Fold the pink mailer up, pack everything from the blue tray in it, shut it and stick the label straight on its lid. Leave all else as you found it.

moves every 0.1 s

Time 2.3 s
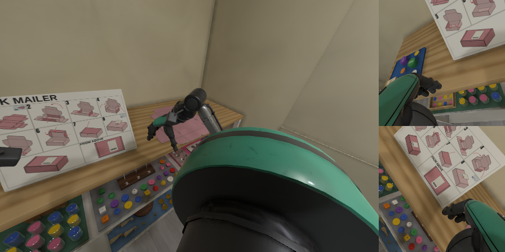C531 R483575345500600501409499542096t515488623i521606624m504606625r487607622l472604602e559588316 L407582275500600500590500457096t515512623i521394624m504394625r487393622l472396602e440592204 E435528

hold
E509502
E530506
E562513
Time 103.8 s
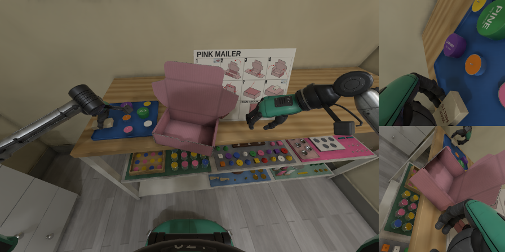C548 R562580325505598520403500525031t515524624i524570626m507570626r490540566l478539560e617566244 L408593343457590491522500402036t515480624i523429625m506429625r490460558l479459552e382558255 E500541

L519459500500515500500l500499499
L529472501500523500500t500488498r500499499l500499499
R500500500 L534485502500527500500t500487498r499499499
L535492502500528500500t500485497i500507499m500508498
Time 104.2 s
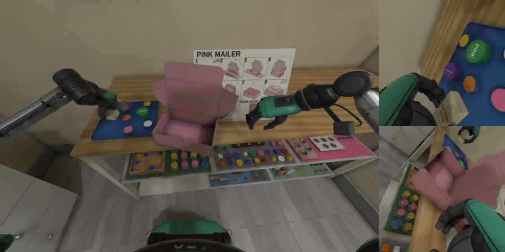C548 R562580325505598520403500525031t515524624i524570626m507570626r490540566l478539560e617566244 L420583344456590506487500401035t515480624i523429625m506429625r490458557l478458551e381554256 E500541

L535494502500528500500t501483496i500508498m500509497r500499499
L535495502500528500500r500499499
L535495502500528500500i499508498
L535495502500528500500t501483496
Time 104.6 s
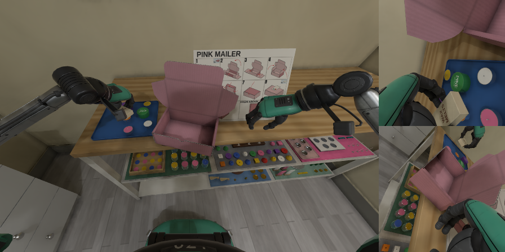C548 R562580325505598520403500525031t515524624i524570626m507570626r490540566l478539560e617566244 L436580345462590523448499415035t515480624i524430625m507429625r490457556l478458551e381554257 E500541

L535495503500528499500
L535495502500529499500
L536497500500529499500
L538498497500528500500
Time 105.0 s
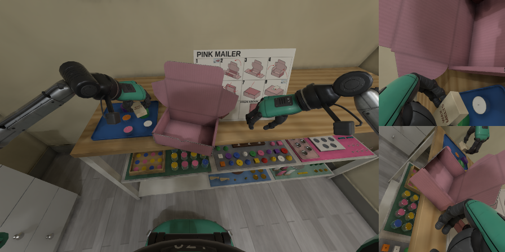C548 R562580325505598520403500525031t515524624i524570626m507570626r490540566l478539560e617566244 L452579346475590537417500445035t515480624i524430625m507429625r490457556l478458551e384556260 E500541

L539499495500528500500e509503514
L539500494500528499500
L539500493499528499500
L539500494499529500500
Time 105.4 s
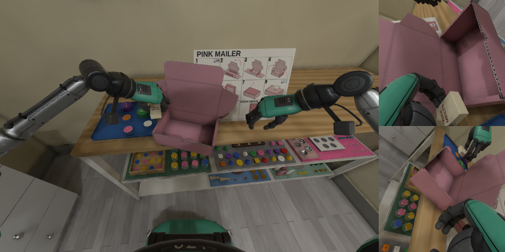C548 R562580325505598520403500525031t515524624i524570626m507570626r490540566l478539560e617566244 L470578344493590543401500484035t515480624i524430625m507429625r490457556l478458551e389558267 E500541

L539500494500529500500
L538506495500527499500
L535517496500524500500
L525531499500518500500
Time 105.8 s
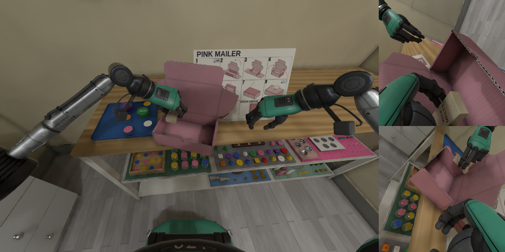C548 R562580325505598520403500525031t515524624i524570626m507570626r490540566l478539560e617566244 L486584342509590543403499523035t515480624i524430625m507429625r490457556l478458551e399562276 E500541

L512546502
L503546502
L499532501t502483496
L499518500
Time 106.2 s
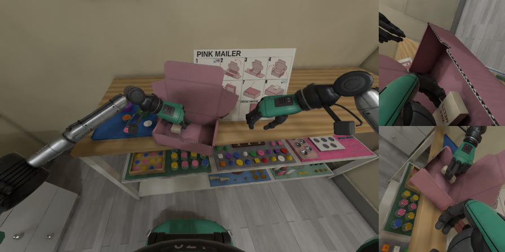C548 R562580325505598520403500525031t515524624i524570626m507570626r490540566l478539560e617566244 L488600343511590542403500526035t515480624i524430625m507429625r490457556l478458551e402568274 E500541

L500510499t502488498i499505499m499507498
L500506499t501494499i499503499m500503499
Lt499500500i500501500m501500500
Lt499501500i500499500m500499500
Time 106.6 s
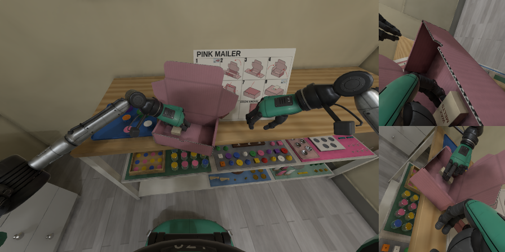C548 R562580325505598520403500525031t515524624i524570626m507570626r490540566l478539560e617566244 L488603342511590542403500526037t515481624i524429625m507429625r490457556l478458551e402569273 E500541

L500499500t499501500i500498500m500498500
Lt500501500i500498500m500498500
Lt500502500i500497500m500497500
Lt500505500i500494500m500493500r500500503l500502502
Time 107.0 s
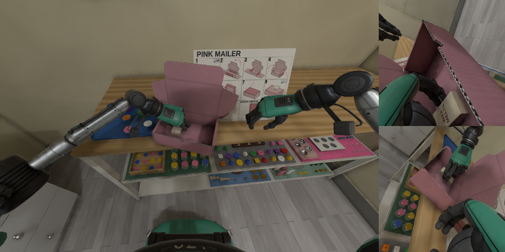C548 R562580325505598520403500525031t515524624i524570626m507570626r490540566l478539560e617566244 L488603342511590542403500526042t515483624i524426625m507426626r490457556l478458551e402569273 E500541

Lt500504500i500494500r500501504l501502503
Lt500502500m499496500r500502507l501502505
Ll500500504
Lr500500504l500500503
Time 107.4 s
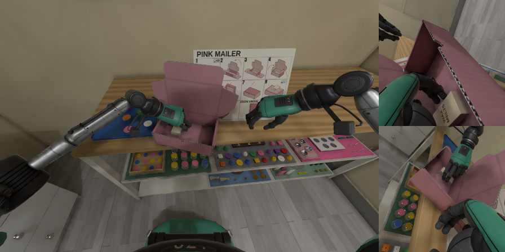C548 R562580325505598520403500525031t515524624i524570626m507570626r490540566l478539560e617566244 L488603342511590542403500526050t515486624i524421625m506421626r490459563l478460556e402569273 E500541

Lr500500502
Lr500500502l500500502
hold
Lr500500502
L500486499l501500501
L499461498
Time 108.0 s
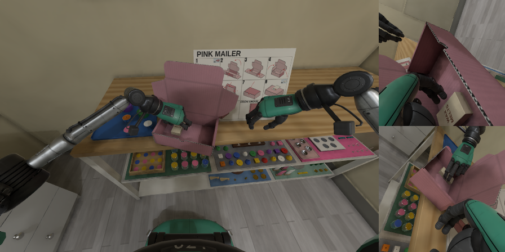C548 R562580325505598520403500525031t515524624i524570626m507570626r490540566l478539560e617566244 L488598342511590542403500526050t515486624i524421625m506421626r490459566l479460559e402568273 E500541

L491449498500499500500
L478454500500496500500l500501501
L463469503500493500500
L449486506500490500500e472485480
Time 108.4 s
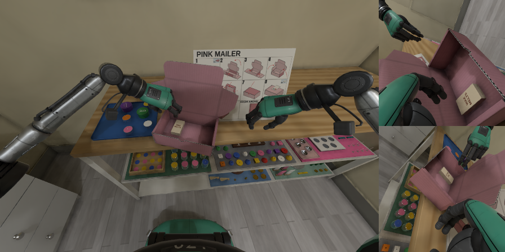C548 R562580325505598520403500525031t515524624i524570626m507570626r490540566l478539560e617566244 L476581343508590544402500518050t515486624i524421625m506421626r490459566l479461560e396561273 E500541

L442497508499489500500e471485474
L441500509499489500500
L443500514500489500500t500502500i500497500m500498500
L447500522500489500500
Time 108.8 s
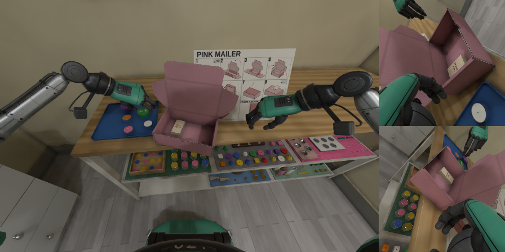C548 R562580325505598521403500525031t515524624i524570626m507570626r490540566l478539560e617566244 L450581349501590544400501502052t515487624i524420625m506420626r490459566l478461560e385556262 E500541

L452499532500491501500t500505500i500495500m500495500
L456499539500492501500i500496500
L458498543500492500500t500505500i500496500m500496500
L459498543500492500500t500505500i500495500m500495500
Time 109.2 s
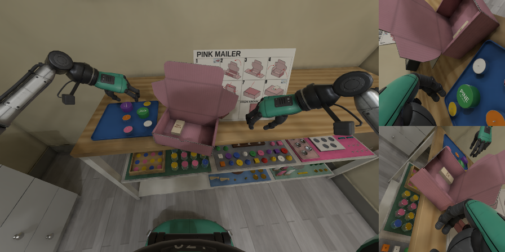C548 R562580325505598520403500525031t515524624i524570626m507570626r490540566l478539560e617566244 L430581365496590543401501489062t515492624i524415625m506415626r490459566l478461560e387555266 E500541

L465508538501493501500
L474526528501495501500t500504500i500496500m500496500
L484529517
L494516507
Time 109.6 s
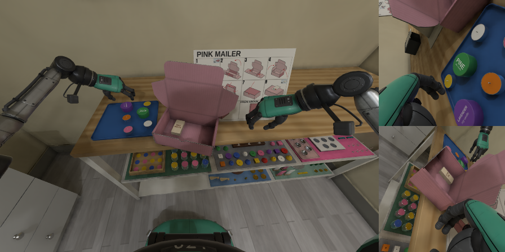C548 R562580325505598520403500525031t515524624i524570626m507570626r490540566l478539560e617566244 L420589376493590543401500483070t515496624i524410625m506411626r490459566l478461560e393556272 E500541

L500504501501499501500
hold
hold
L501511501
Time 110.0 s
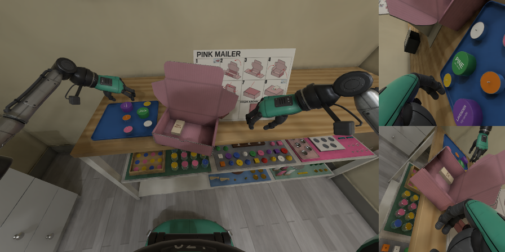C548 R562580325505598521403500525031t515524624i524570626m507570626r490540566l478539560e617566244 L420590376492590544402500482071t515496624i524410625m506410626r490459566l478461560e393557272 E500541

L501522502
L500525501
L499521500500500500500
L500516500e500502499
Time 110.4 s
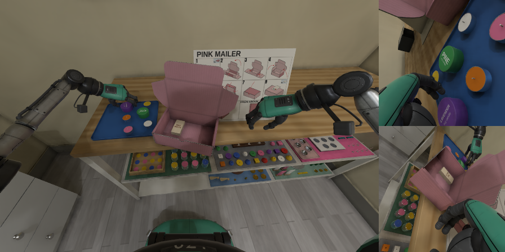C548 R562580325505598520403500525031t515524624i524570626m507570626r490540566l478539560e617566244 L420600376492590543402500483071t515496624i524410625m506410626r490459566l478461560e394560272 E500541

L501509500
L500504500
hold
hold
Lt500497500i500503500m500503500
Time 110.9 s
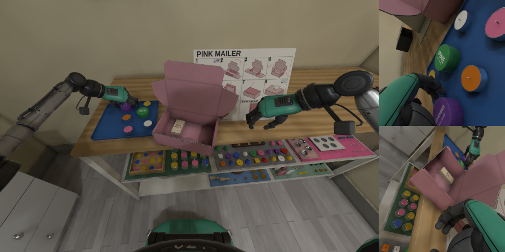C548 R562580325505598520403500525031t515524624i524570626m507570626r490540566l478539560e617566244 L420602376492590543402500483071t515496624i524410625m506410626r490459566l478461560e394560272 E500541

Lt500495500i500506500m500505500
hold
Lt500496500i500506500m500505500
Lt500496500i500505500m500505500
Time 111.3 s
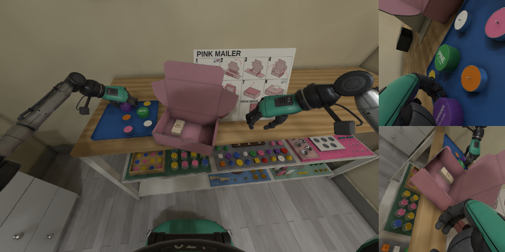C548 R562580325505598520403500525031t515524624i524570626m507570626r490540566l478539560e617566244 L420602376492590543402500483059t515491624i524417625m506416626r490459566l478461560e394560272 E500541

Lt500496500i500505500m500505500
Lt500496500i500505500m500505500
Lt500496500i500505500m500505500
Lt500501500i500501500m500505500
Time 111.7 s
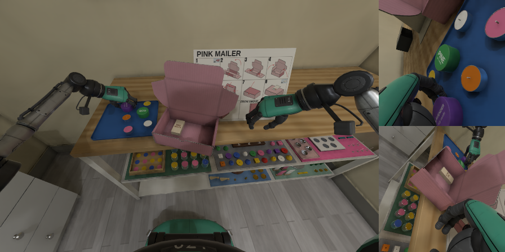C548 R562580325505598520403500525031t515524624i524570626m507570626r490540566l478539560e617566244 L420602376492590543402500483052t515489625i524422625m506423626r490459566l478461560e394560272 E500541

Li500499500m500502500
Lt501493500i500503500m500502499r500500499l500500499
Lt501485498i499506499m500505498r500500497l501500497
Lt501480498i499509499m500508498
Lm500508498r500500497l501499497
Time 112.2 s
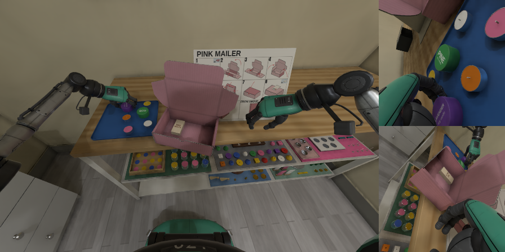C548 R562580325505598520403500525031t515524624i524570626m507570626r490540566l478539560e617566244 L420602376492590543402500483049t515486624i524422625m506423625r490459563l479461557e394560272 E500541

Li499510499m500510498r500500497l501499497
hold
Lt501482497r500500497l500500498
L500495500m500509498r500500497l500500498
L500474499
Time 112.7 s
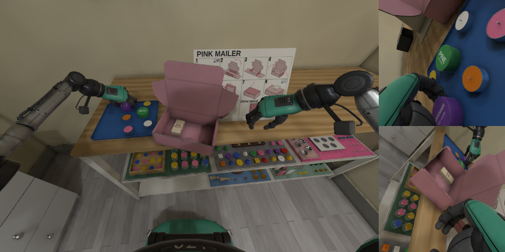C548 R562580324505598520403500525031t515524624i524570626m507570626r490540566l478539560e617566244 L421600376492590543402500483049t515487624i524423625m506424625r490460559l479460554e394559272 E500541

L503454496r500499497l500499498
L514454485500499500500
L527466472
L535480463500499500500
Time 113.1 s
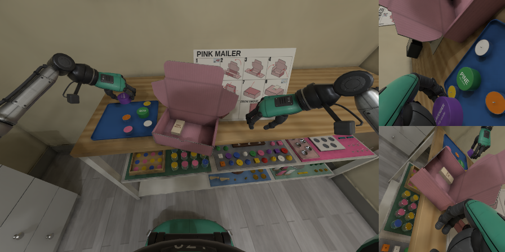C548 R562580325505598520403500525031t515524624i524570626m507570626r490540566l478539560e617566244 L428583368491590544402500481049t515487624i524423625m506424625r490459557l479459552e389555268 E500541

L539488459500498500500r499499499l500499499
L541491457499498499500
L542492459
L547494466499499499500
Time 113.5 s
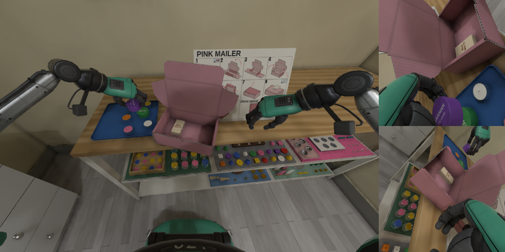C548 R562580325505598520403500525031t515524624i524570626m507570626r490540566l478539560e617566244 L446579351490590543402500479049t515487624i524423625m506424625r490458556l478458551e383554260 E500541

L552496474500498500500e505503508
L556498482
L558499488
L559499490499499499500
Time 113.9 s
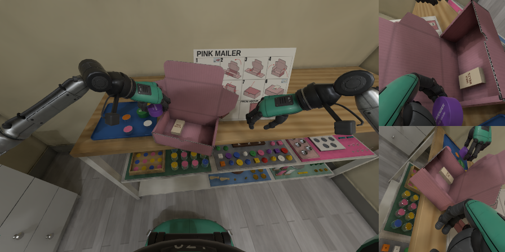C548 R562579324505598520403500525031t515524624i524570626m507570626r490540566l478539560e617566244 L471578343489590543403499477049t515487624i524423625m506424625r490458556l478458551e389557267 E500541

L558499490
L558499490500499499500
L558501490
L554509491
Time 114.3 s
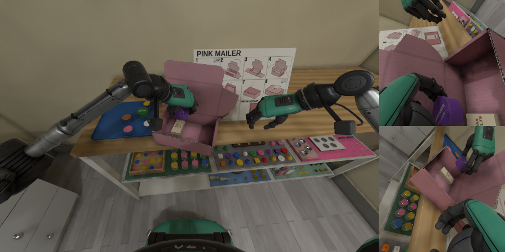C548 R562579324505598520403500525031t515524624i524570626m507570626r490540566l478539560e617566244 L496579339489590542403500476049t515487624i524423625m506424625r490458556l478458551e404563280 E500541

L546519494501499500500
L527537498
L509549502
L500542502
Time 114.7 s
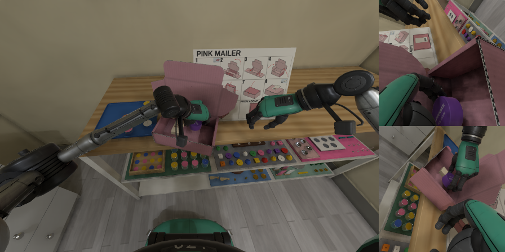C548 R562579324505598520403500525031t515524624i524570626m507570626r490540566l478539560e617566244 L506595338488590542403499474049t515487624i524423625m506424625r490458556l478458551e414570281 E500541

L498527501
L499515500
L499509500t500486498i499507499m500507498r500499499
Lt500495500i500502500m500502500r500499500
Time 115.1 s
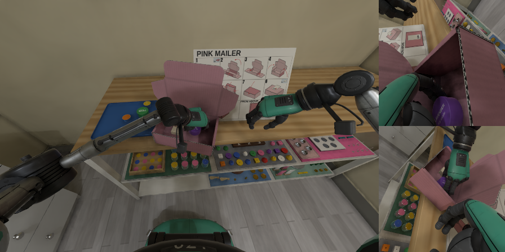C548 R562579324505598520403500525031t515524624i524570626m507570626r490540566l478539560e617566244 L506601339489590543403500475049t515487624i524423625m506423625r490457556l478458551e413572279 E500541

Lt500501500i500499500m500499500r500501500
Lt500501500m500499500r500501500
L500500499t500501500i500498500m500498500
Lt500502500i500498500m500498500
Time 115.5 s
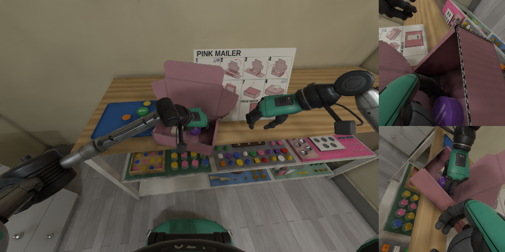C548 R562579324505598520403500525031t515524624i524570626m507570626r490540566l478539560e617566244 L506601338489590543403500475053t515489625i524421626m506421626r490458556l478458551e413573279 E500541

Lt500505500i500494500m500493500r500500502l500501501
Lt500505500i500494500m500493500r500501504
Lt500502500l501502505
Lr500501506l501501504
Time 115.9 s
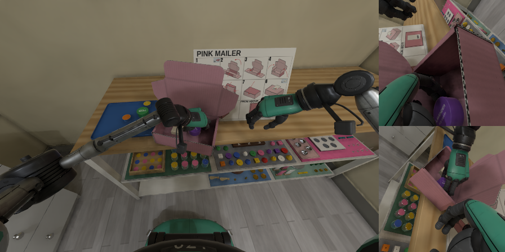C548 R562579324505598520403500525031t515524624i524570626m507570626r490540566l478539560e617566244 L506601338489590543403500475064t515493625i524415626m506414626r490459560l478460554e413573279 E500541

hold
Lr500500504l501501503
Lr500500502
Lr500500502l500501502
Ll500500502
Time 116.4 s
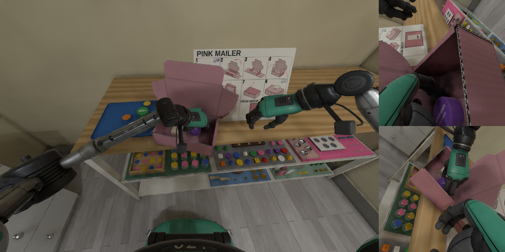C548 R562579324505598520403500525031t515524624i524570626m507570626r490540566l478539560e617566244 L506601338489590543403500475063t515493625i524414626m506414626r490460565l479462558e413573279 E500541

L500495500
L500475499
L497455497
L486452499498501500500
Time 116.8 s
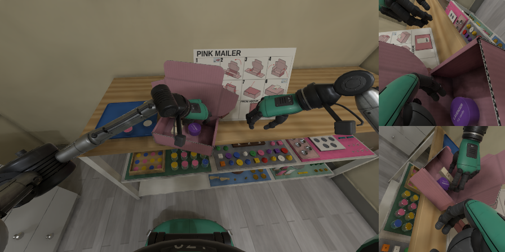C548 R562579324505598520403500525031t515524624i524570626m507570626r490540566l478539560e617566244 L505589338489590543403500475063t515493625i524414626m506414626r490460566l479461559e413569281 E500541

L472461502496502500500
L457477506494503499500
L446492509492504499500
L442499511491505499500
